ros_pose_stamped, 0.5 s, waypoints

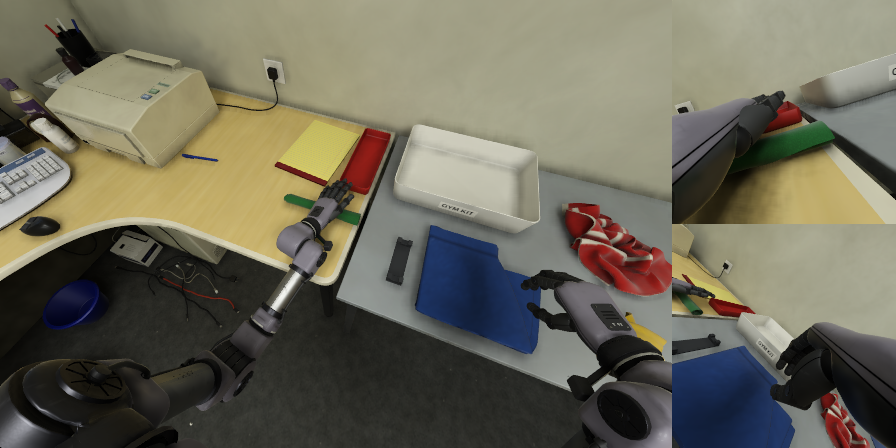R 539 -210 187, 33 23 -91, 76 51 40, 22, tips 15 28 124, 22 66 126, 5 65 125, -12 66 121, -32 66 110. L 613 268 -7, 60 -24 -77, -80 -26 -54, 29, tips 55 -104 74, 30 -143 97, 5 -153 102, -20 -144 98, -44 -122 85. Base. Camera 217 37 676, 44 29 -85, 55 -84 0
right_pose: {position: {x: 0.5390, y: -0.2103, z: 0.1869}, orientation: {x: 0.458, y: 0.865, z: 0.183, w: 0.095}}
right_gripper: {position: 0.0222}
right_thumb: {thumb_x: 0.0151, thumb_y: 0.0284, thumb_z: 0.1244}
right_index: {index_x: 0.0221, index_y: 0.0659, index_z: 0.1259}
right_middle: {middle_x: 0.0050, middle_y: 0.0653, middle_z: 0.1253}
right_ring: {ring_x: -0.0125, ring_y: 0.0662, ring_z: 0.1213}
right_little: {little_x: -0.0321, little_y: 0.0663, little_z: 0.1095}
left_pose: {position: {x: 0.6134, y: 0.2677, z: -0.0070}, orientation: {x: -0.725, y: 0.598, z: -0.326, w: 0.103}}
left_gripper: {position: 0.0289}
left_thumb: {thumb_x: 0.0552, thumb_y: -0.1041, thumb_z: 0.0742}
left_index: {index_x: 0.0302, index_y: -0.1427, index_z: 0.0972}
left_middle: {middle_x: 0.0050, middle_y: -0.1533, middle_z: 0.1016}
left_ring: {ring_x: -0.0201, ring_y: -0.1444, ring_z: 0.0977}
left_little: {little_x: -0.0442, little_y: -0.1217, little_z: 0.0855}
base: {forward: 0.0000, left: 0.0000, turn_left: 0.000}

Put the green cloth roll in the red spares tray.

right_pose: {position: {x: 0.5390, y: -0.2101, z: 0.1868}, orientation: {x: 0.458, y: 0.865, z: 0.183, w: 0.095}}
right_gripper: {position: 0.0227}
right_thumb: {thumb_x: 0.0151, thumb_y: 0.0279, thumb_z: 0.1248}
right_index: {index_x: 0.0219, index_y: 0.0658, index_z: 0.1259}
right_ring: {ring_x: -0.0127, ring_y: 0.0662, ring_z: 0.1213}
right_little: {little_x: -0.0316, little_y: 0.0657, little_z: 0.1096}
left_pose: {position: {x: 0.5467, y: 0.3241, z: 0.0581}, orientation: {x: -0.714, y: 0.669, z: -0.143, w: 0.153}}
left_gripper: {position: 0.0290}
left_thumb: {thumb_x: 0.0553, thumb_y: -0.1041, thumb_z: 0.0741}
left_index: {index_x: 0.0301, index_y: -0.1428, index_z: 0.0971}
left_ring: {ring_x: -0.0201, ring_y: -0.1444, ring_z: 0.0976}
left_little: {little_x: -0.0440, little_y: -0.1218, little_z: 0.0856}
base: {forward: 0.0001, left: -0.0001, turn_left: 0.000}
